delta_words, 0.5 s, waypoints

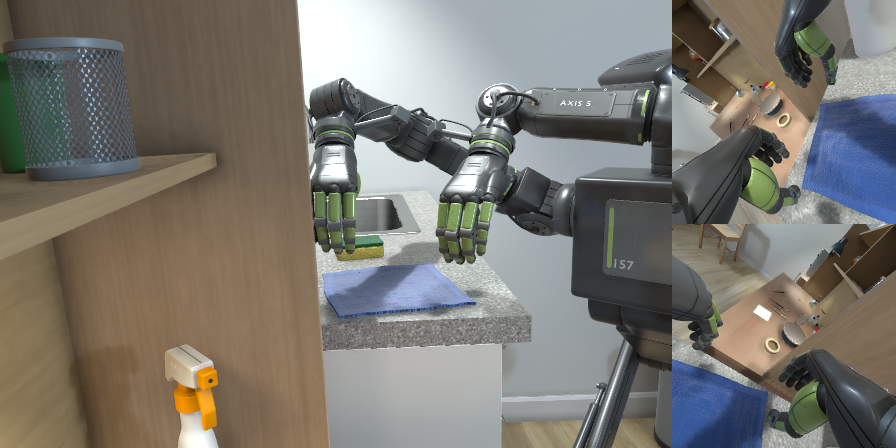R 4 188 731, 0 100 -1, -9 -1 -100, 40, tips 15 19 125, 21 74 125, 4 75 125, -12 76 122, -28 77 109. L 170 213 730, -2 100 -3, 62 3 78, 40, tips 15 -19 125, 21 -74 125, 4 -74 125, -12 -75 122, -28 -77 109. Camera 299, -1 22 98, 100 6 0

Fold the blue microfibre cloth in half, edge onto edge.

R left 5 down 79 near 12 ccw 12 open 1t500500500i500500500m500500500r500500500l500500500 L left 1 down 49 away 3 ccw 2 tipleft 1 open 1t500500500i500500500m500500500r500500500l500500500
